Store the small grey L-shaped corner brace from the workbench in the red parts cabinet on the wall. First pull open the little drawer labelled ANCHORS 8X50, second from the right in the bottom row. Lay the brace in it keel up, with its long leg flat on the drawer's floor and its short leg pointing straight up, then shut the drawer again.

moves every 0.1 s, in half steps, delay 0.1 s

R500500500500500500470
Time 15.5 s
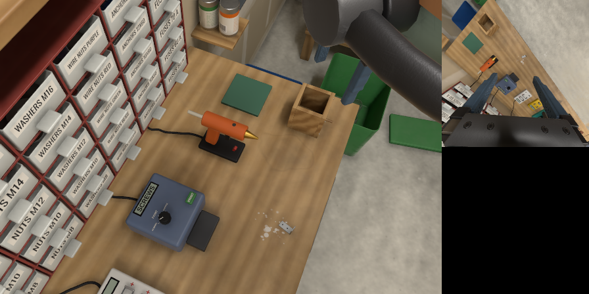C561 R542620349500600500535500406080e609564315

R490506501501504503500
R475518505501508507500
R454532509500514513500
R435542515500520521500
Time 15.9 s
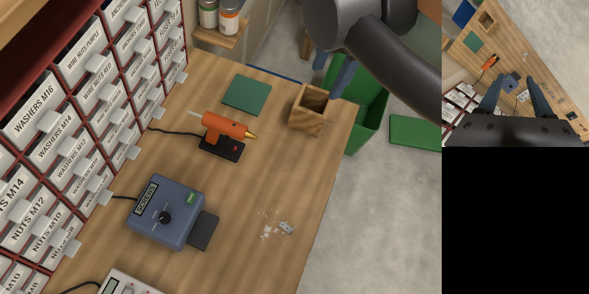C561 R538623350496600500530501405050e608565316

R425550516501524523500
R421552516501526523500
R421552516501524523500
R421550516502524526500
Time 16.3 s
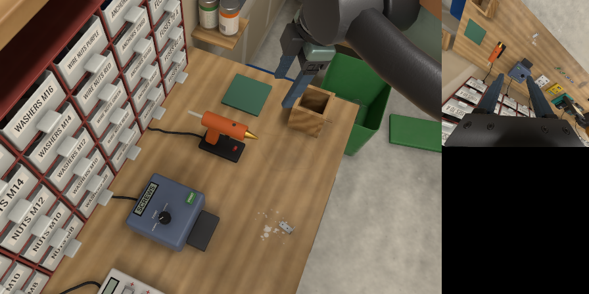C561 R522634353480598503512505401050e604573320

R421552516502526526500
R423552517503526524500
R435542515502520522500
R456526510501514514500
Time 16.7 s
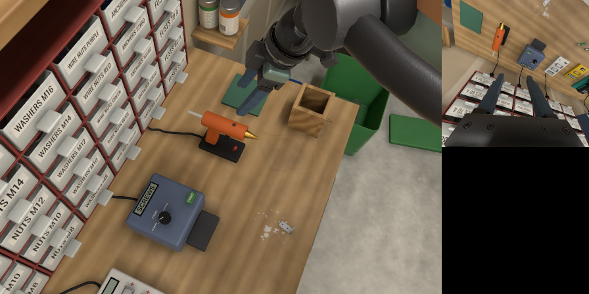C561 R504645357463593509492507401050e598582323

R471518507501510510500e485492503
R470520497498506508500e471432498
R474518502500508509500e453388490
R477514513502512508500e452412488
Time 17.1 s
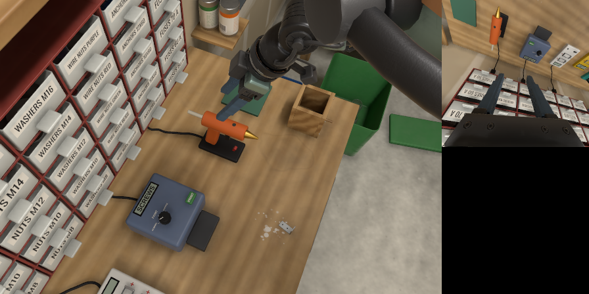C561 R497650358457590511485505401050e593578324

R461522513501514512500e436442488
R441538513499518518500e409454487
R432542520502522522500e398472486
R430544521503524524500e405496487
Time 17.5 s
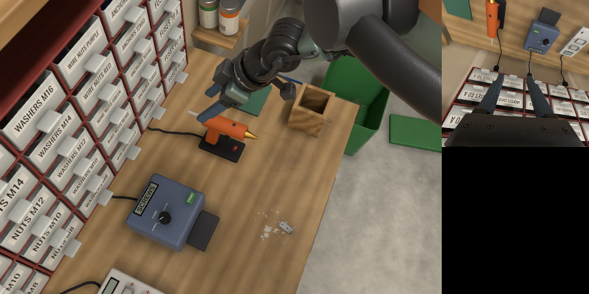C561 R485658361448583519470503405050e573562320

R440538518503520520500
R459528512501514514500
R477516506500508509500
R492508502
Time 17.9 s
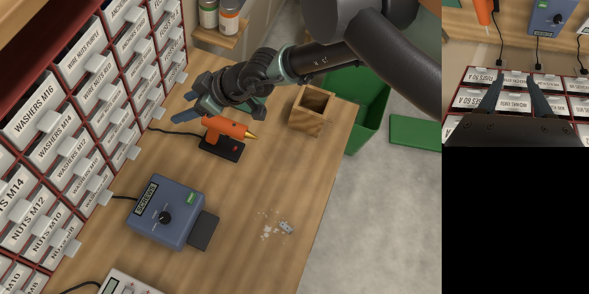C561 R475664364441577526459500409050e561565319

R499502502500502500500
hold
R499500497
hold
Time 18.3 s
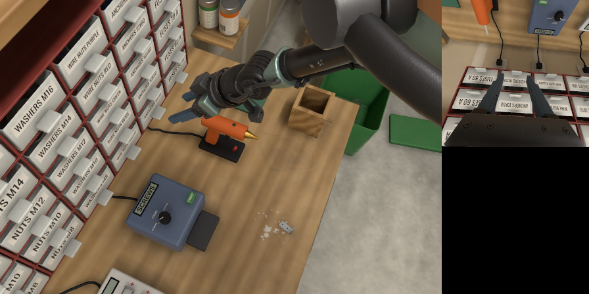C561 R475664365441577527458500409050e560565319

R494504499
R484512500
R470524502
R456534506500498500500
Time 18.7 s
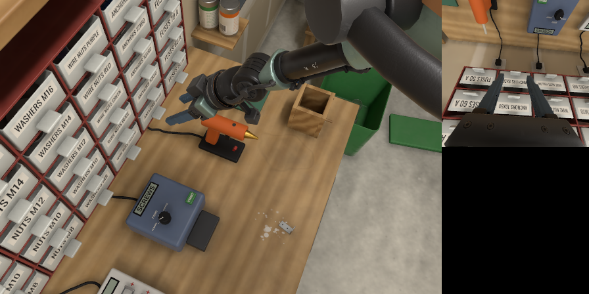C561 R472666365441577527458500409050e559566319

R453536507
R462532507
R476526507501502498500
R484520505
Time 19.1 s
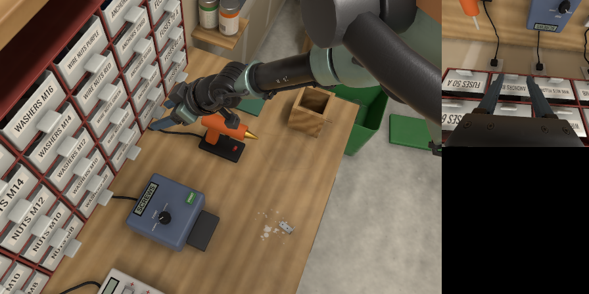C561 R464673366442577526459500409050e552577319

R497504501500500500500
hold
hold
hold
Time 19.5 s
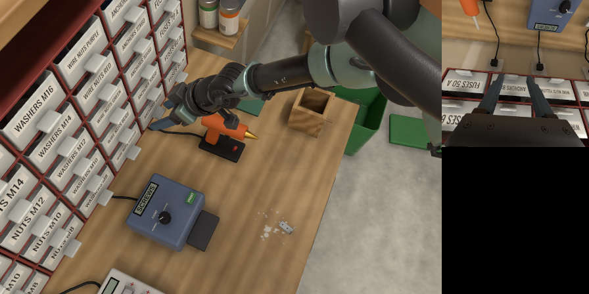C561 R464673366442577526459500409050e551577319

hold
R503500506
R505500512
R501504512
R494508511
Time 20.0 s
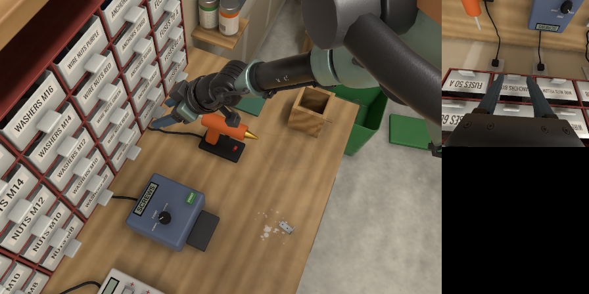C561 R464673368442577526459500409050e552578319

R491510509
R491510504
R495506502
hold
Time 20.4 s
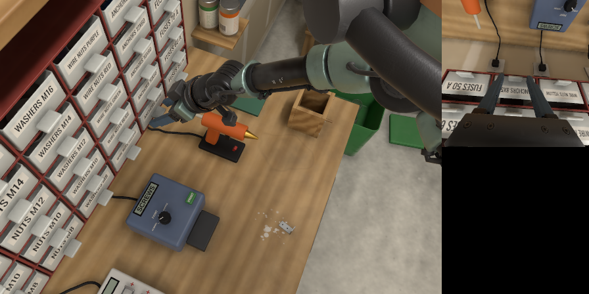C561 R463676369442577526459500409050e552583319

hold
hold
R499502502508502515500
R498502504513502527500
R501500503509502521500
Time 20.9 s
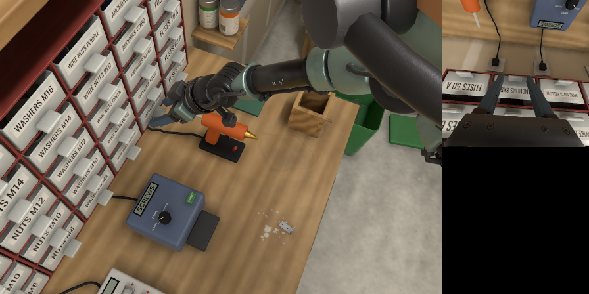C561 R462676369436571529458500409050e554584320

hold
hold
R498500499
hold
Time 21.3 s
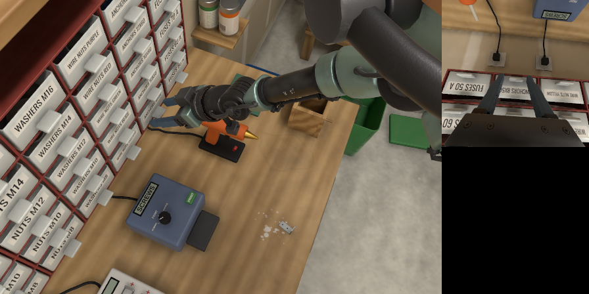C561 R463676370432566532458500409050e555584321

hold
R500500500500500500460
R500500500500500500460
R500500500500500500460
